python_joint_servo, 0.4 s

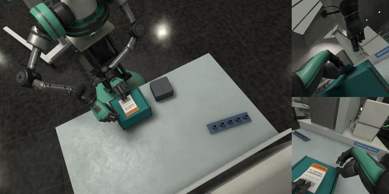R joints 40 60 -38 107 47 -51 59, 576 -247 202, 24 38 -89, 96 -22 16, 7, tips 15 36 124, 24 57 125, 6 57 125, -10 40 66, -21 39 60. L joints 47 3 -89 82 -59 -77 100, 512 -152 161, 90 -11 -43, -43 6 -90, 0, tips 15 -41 124, 23 -52 126, 6 -53 125, -10 -43 57, -22 -41 52. Torso joints 323. Base. Camera 992 -304 1099, -38 23 -89, 67 74 -9
right.servo_j([0.696, 1.055, -0.658, 1.863, 0.828, -0.892, 1.025])
right.gripper.move(0.007)
right.move_thumb(0.015, 0.036, 0.124)
right.move_index(0.024, 0.057, 0.125)
right.move_middle(0.006, 0.057, 0.125)
right.move_ring(-0.010, 0.040, 0.066)
right.move_little(-0.021, 0.039, 0.060)
left.servo_j([0.820, 0.051, -1.561, 1.430, -1.035, -1.342, 1.751])
left.gripper.move(0.000)
left.move_thumb(0.015, -0.041, 0.124)
left.move_index(0.023, -0.052, 0.126)
left.move_middle(0.006, -0.053, 0.125)
left.move_ring(-0.010, -0.043, 0.057)
left.move_little(-0.022, -0.041, 0.052)
torso.move(0.323)
base.move(0.000, 0.000, 0.000)

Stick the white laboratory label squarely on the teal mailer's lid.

right.servo_j([0.700, 1.028, -0.668, 1.865, 0.796, -0.905, 1.043])
right.move_thumb(0.015, 0.036, 0.125)
right.move_index(0.024, 0.058, 0.125)
right.move_middle(0.006, 0.058, 0.125)
right.move_little(-0.021, 0.039, 0.059)
left.servo_j([0.822, 0.055, -1.561, 1.435, -1.033, -1.337, 1.752])
left.move_thumb(0.016, -0.046, 0.122)
left.move_index(0.023, -0.049, 0.124)
left.move_middle(0.006, -0.051, 0.124)
left.move_little(-0.022, -0.042, 0.052)
